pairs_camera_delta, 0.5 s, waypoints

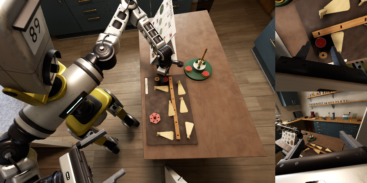R -74 162 360, 84 -51 20, 52 64 -56, 110. L 173 -96 842, 18 46 87, -48 81 -33, 63. Base. Camera 793, -14 -44 -89

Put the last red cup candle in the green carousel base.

R: position x=+0 y=+0 z=+0 | L: position x=+8 y=+15 z=+30 grip=-6 | base forward=+0 left=+0 turn_left=+0.0
